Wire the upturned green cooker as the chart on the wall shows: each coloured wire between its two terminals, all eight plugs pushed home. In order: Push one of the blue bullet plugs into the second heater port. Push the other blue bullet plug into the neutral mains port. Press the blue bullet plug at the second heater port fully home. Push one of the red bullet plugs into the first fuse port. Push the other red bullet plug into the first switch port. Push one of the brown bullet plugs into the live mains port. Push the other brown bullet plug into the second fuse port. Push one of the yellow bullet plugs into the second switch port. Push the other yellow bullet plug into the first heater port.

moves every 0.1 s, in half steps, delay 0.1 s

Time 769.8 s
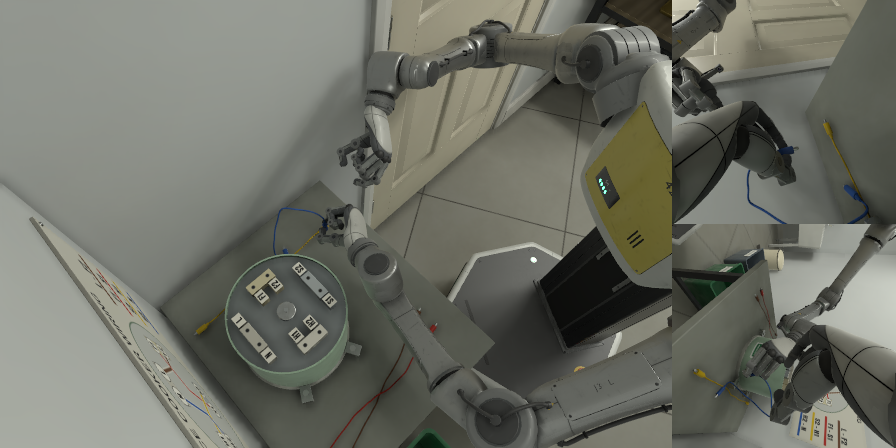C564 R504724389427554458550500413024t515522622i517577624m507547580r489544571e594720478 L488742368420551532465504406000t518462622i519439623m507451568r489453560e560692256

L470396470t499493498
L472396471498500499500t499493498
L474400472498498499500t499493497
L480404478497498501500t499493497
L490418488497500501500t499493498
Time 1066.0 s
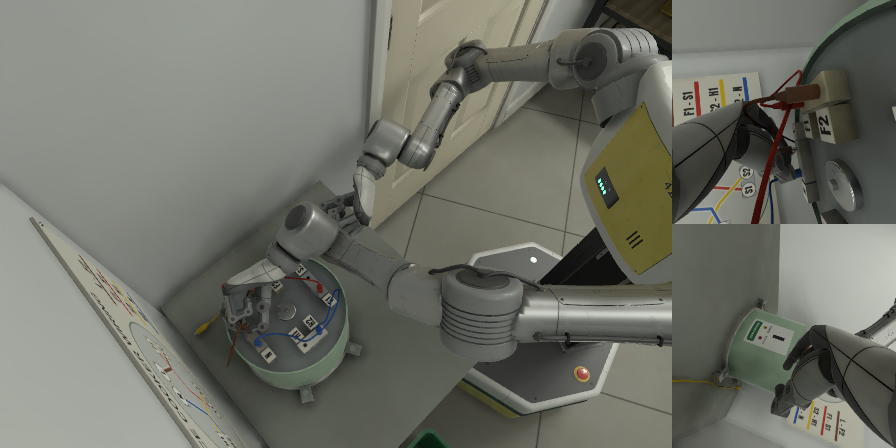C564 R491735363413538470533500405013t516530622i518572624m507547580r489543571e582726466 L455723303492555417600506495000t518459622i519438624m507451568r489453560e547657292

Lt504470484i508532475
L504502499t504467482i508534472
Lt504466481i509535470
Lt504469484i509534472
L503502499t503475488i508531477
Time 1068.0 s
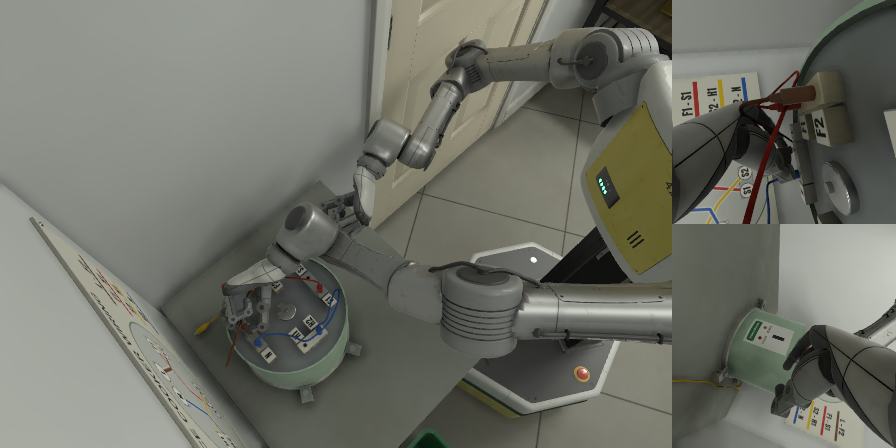C564 R491735363413538470533500405013t516530622i518572624m507547580r489543571e582726466 L455724303492555417600507495000t518459622i519438624m507451568r489453560e547657293

L504504499t501485494
L504502499t501485495
L504500499t501485495
Lt501485495
Lt501485495
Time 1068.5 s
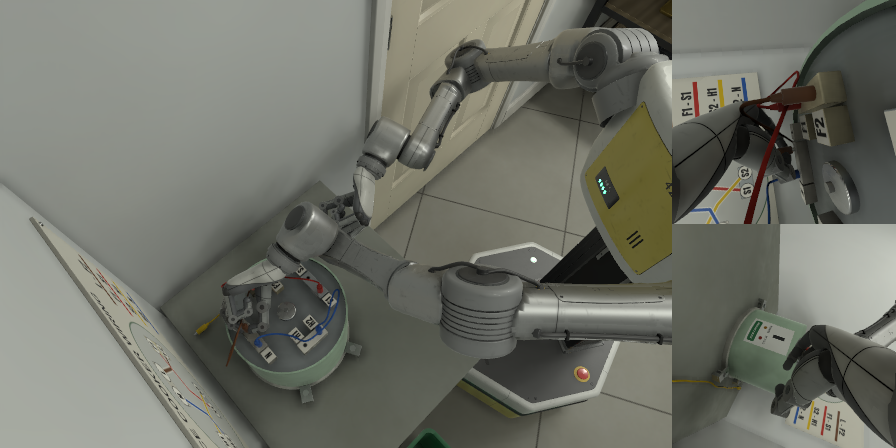C564 R491735363413538470533500405013t516530622i518572624m507547580r489543571e582726466 L455724303492555417600506495000t518459622i519438624m507451568r489453560e547657293

Lt501485495
Lt501485494
Lt501489496i503515492
Lt500496499i501506498
Lt500501500i499500500
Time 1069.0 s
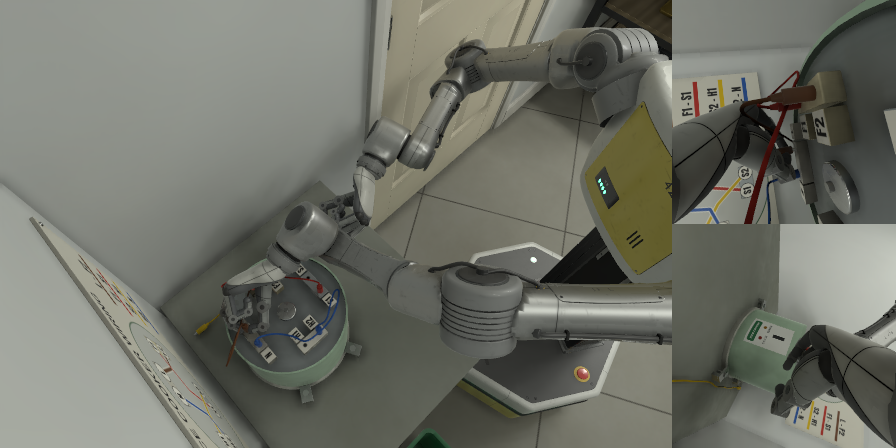C564 R491735363413538470533500405013t516530622i518572624m507547580r489543571e582726466 L455724303492555417600506495000t518460622i519437625m507451568r489453560e547657293

Li499500500
Lt500501500i500500499
Li500500499
Lt500503500i500498499
Lt499507500i500494499m500501504r500501503
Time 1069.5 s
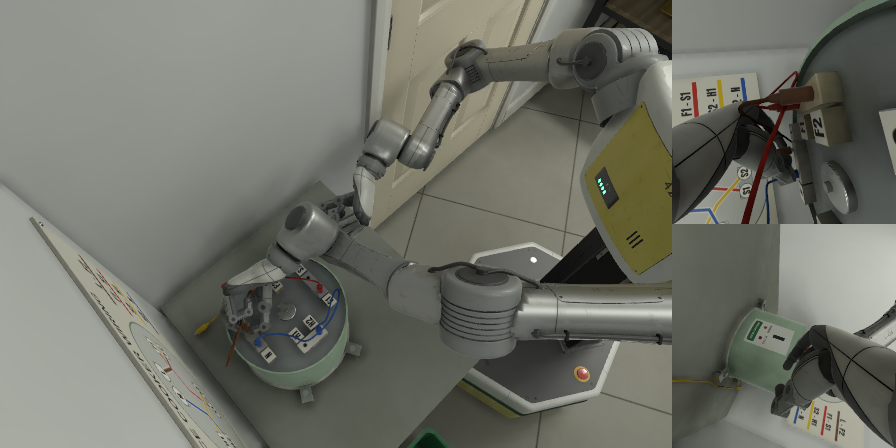C564 R491735363413538470533500405013t516530622i518572624m507547580r489543571e582726466 L455724303493555417600506495003t518462622i518435624m507451568r489453560e547657293

Lt499506500i499494499m500502507r500501506
Li499497500m500502508r500501506
Lt500501500m500500507r500501506
L503494499m500500505r500502505
L500492500i500501500m500499504
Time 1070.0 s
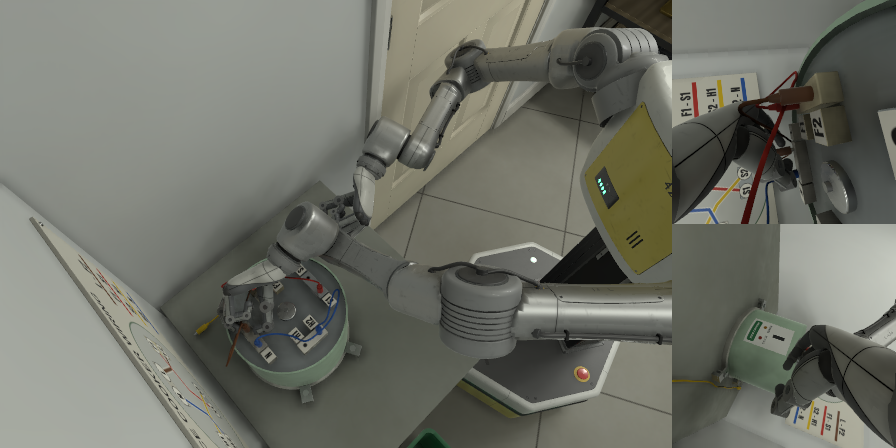C564 R491735363413538470533500405013t516530622i518572624m507547580r489543571e582726466 L455724303493555417600506495010t517468622i518430624m507453578r489456570e547657293

L500492500r500501502
L502494501
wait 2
L503496497t500498500i500502500
Lt501495500i501505500
L503496497
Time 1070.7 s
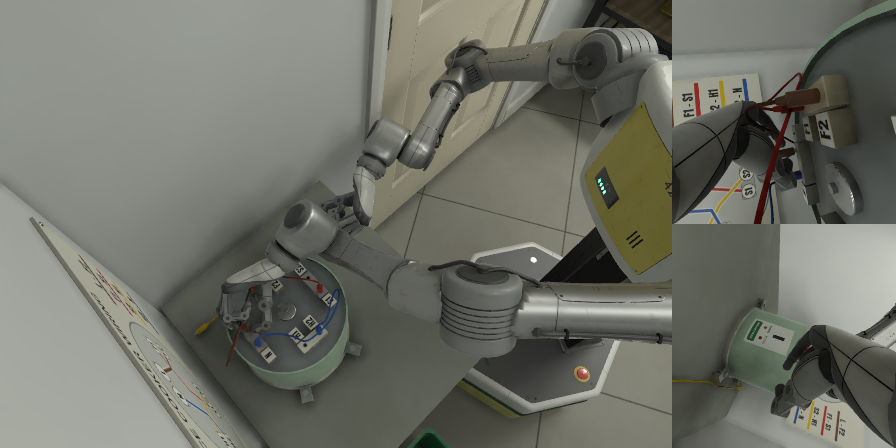C564 R491735363413538470533500405013t516530622i518572624m507547580r489543571e582726466 L455723303493555417600506495009t517467622i518432624m507453580r489457571e547656293

Lt501495500i501505500
Lt501495500i500505500
Lt501495500i500505500
Lt500497499i500502499
Lt501493497i502507496m500500498r500500498
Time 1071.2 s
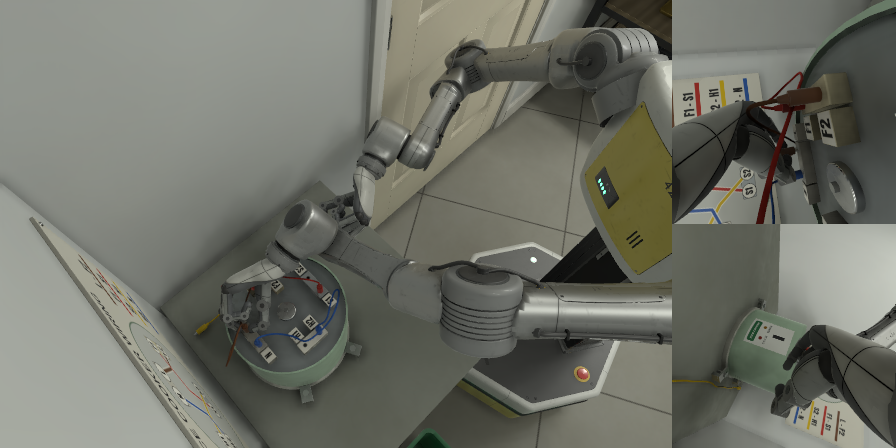C564 R491735363413538470533500405013t516530622i518572624m507547580r489543571e582726466 L455723303493555417600506495001t518462623i519437625m507453580r489457571e547656293

Lt501488495i502512493m500500496r500500497
Lt501487495i502513493r500500497
Lt501487495m500500497r500500497
Lt501487495m500500497r500500497
Lt501487495m500500497r500500497
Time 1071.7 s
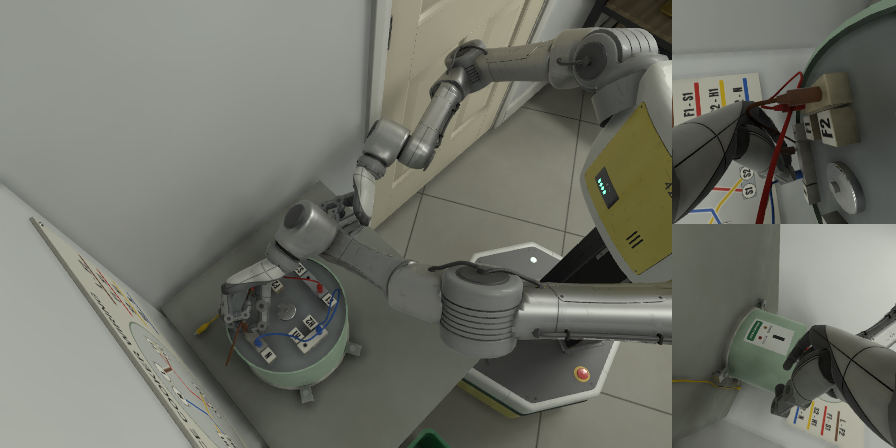C564 R491735363413538470533500405013t516530622i518572624m507547580r489543571e582726466 L455723303493555417600506495000t518460622i519438623m507452576r489457567e547656293

Lt501487495m500500497r500499497
Lt501483493i503516491m500500497r500499497
Lt503472486i506526483m500500497
L504500499t505465479i507533474m500500497r500499498
Lt504466479m500499497
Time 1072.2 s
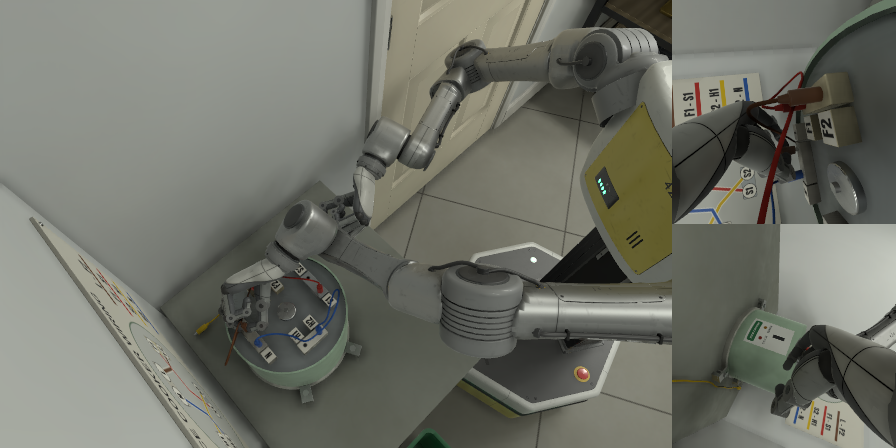C564 R491735363413538470533500405013t516530622i518572624m507547580r489543571e582726466 L455723303493555417600506495000t518459621i521438623m507452571r489456563e547656293

L504502499t504466480i507533474r500499498
L502504501t504467482r500499499
L502506501t503470484i507531477r500499499
L503510499t504467482i508534474
L503512499t504466482
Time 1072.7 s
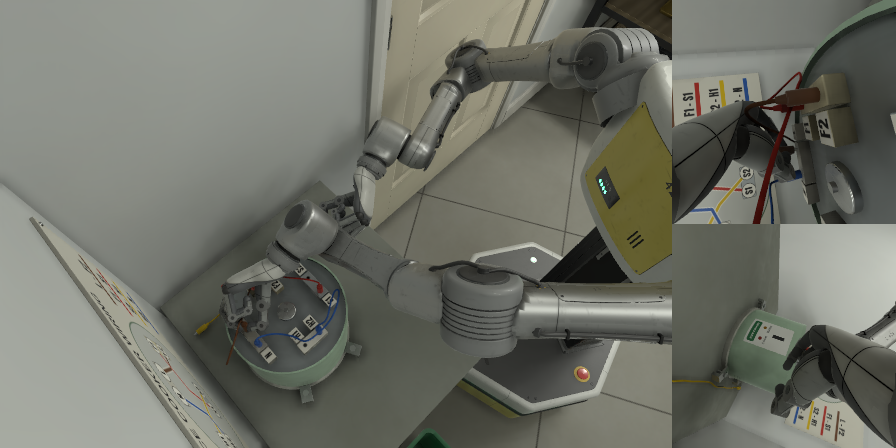C564 R491735363413538470533500405013t516530622i518572624m507547580r489543571e582726466 L455723303492555417600506495000t518458620i519438623m507451568r489454561e547657293

L503516499t504466482
L503520499t504467482
L503522499t504466480i508533474
L503526499t504466481
L503528499t504466481i508533475
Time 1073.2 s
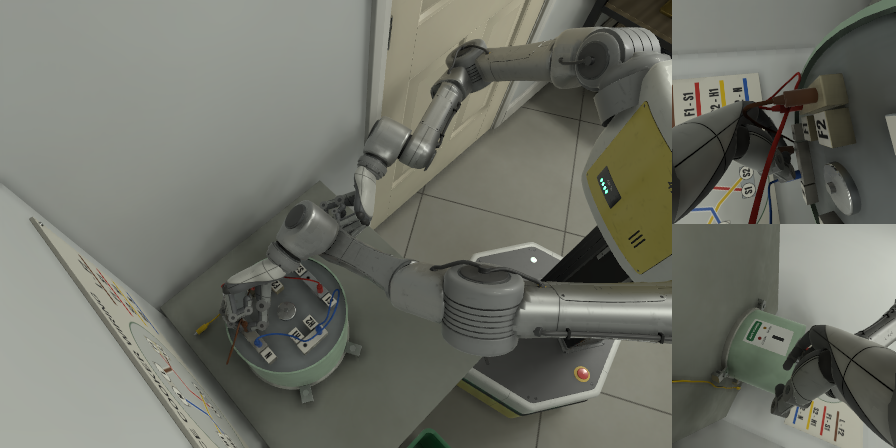C564 R491735363412538470533500405013t516530622i518572624m507547580r489543571e582725466 L455723303492554416600507495000t518458620i519438622m507451568r489454560e547658294

L500496500500500500500t504468482
Lt504469483
Lt504470482i507529477
L505500510t504469481i507528477
Lt504469481
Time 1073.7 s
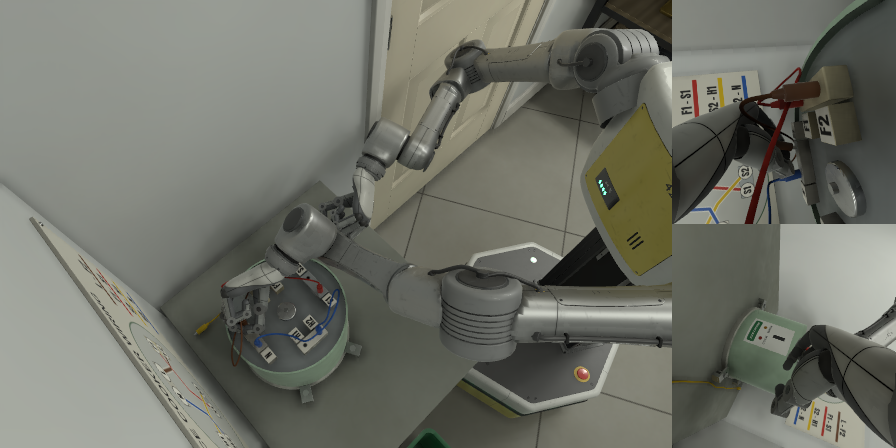C564 R491735363413538470533500405013t516530622i518572624m507547580r489543571e582726466 L455723302493554416600507496000t519453620i520444621m507451567r489454560e547657293

Lt504469480i507529476
Lt504468480
L504502508t504468480
L504502506t504468479
L505502504t504468479
